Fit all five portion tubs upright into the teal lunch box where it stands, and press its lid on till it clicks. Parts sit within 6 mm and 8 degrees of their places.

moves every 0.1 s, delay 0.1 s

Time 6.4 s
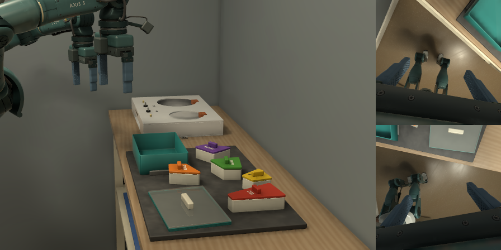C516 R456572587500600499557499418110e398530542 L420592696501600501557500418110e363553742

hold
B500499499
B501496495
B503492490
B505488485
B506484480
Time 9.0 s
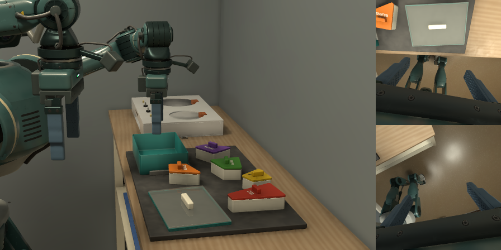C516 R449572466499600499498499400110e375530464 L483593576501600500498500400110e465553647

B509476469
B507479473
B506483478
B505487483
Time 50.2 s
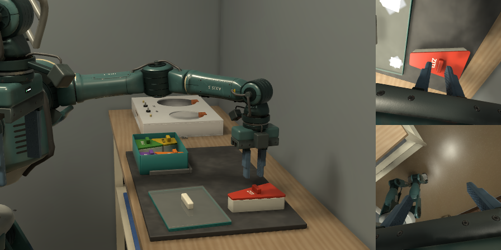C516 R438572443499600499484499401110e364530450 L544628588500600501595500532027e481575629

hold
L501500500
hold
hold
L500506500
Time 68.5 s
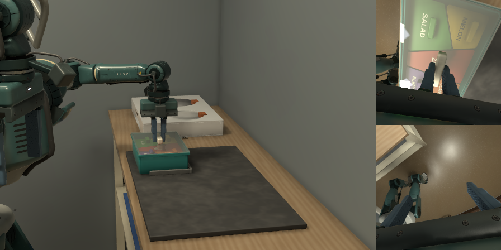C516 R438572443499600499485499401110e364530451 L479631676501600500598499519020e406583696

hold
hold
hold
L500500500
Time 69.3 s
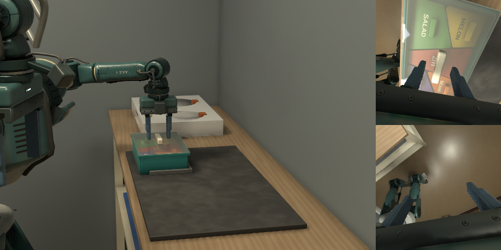C516 R438572443499600499485499401110e364530450 L479627676501600500598499519050e407583696

L485460503e499505499
L480462503
L483471503
L488483502e497497500
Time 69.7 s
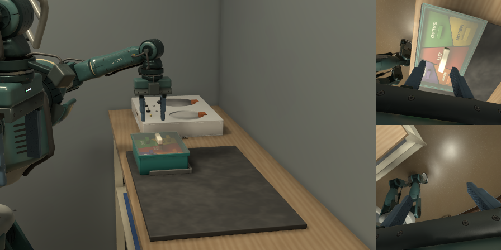C516 R438572443499600499485499401110e364530451 L473612677501600500598499519050e405585696

L495493501e498496500
L498498500
hold
hold
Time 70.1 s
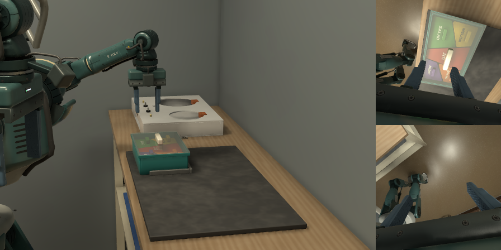C516 R438572443499600499485499401110e364530451 L470608677501600500598499519050e404584696

hold
hold
L501501500
L501501501
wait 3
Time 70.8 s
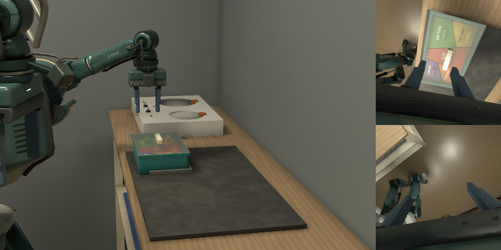C516 R438572443499600499485499401110e364530450 L471608678501600500598499519050e404584696

hold
hold
hold
hold
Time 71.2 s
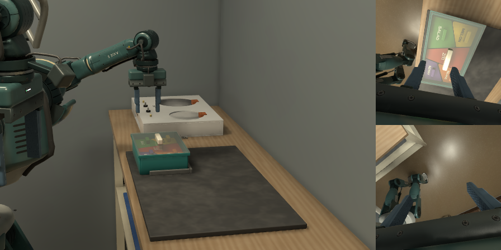C516 R438572443499600499485499401110e364530450 L471608678501600500598499519050e404584696

hold
hold
hold
hold
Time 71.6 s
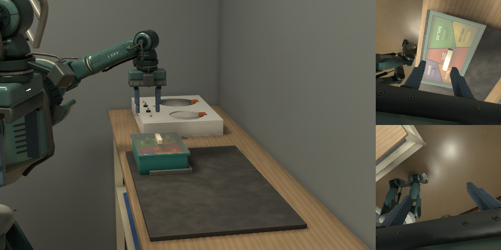C516 R438572443499600499485499401110e364530450 L471608678501600500598499519050e404584696

done
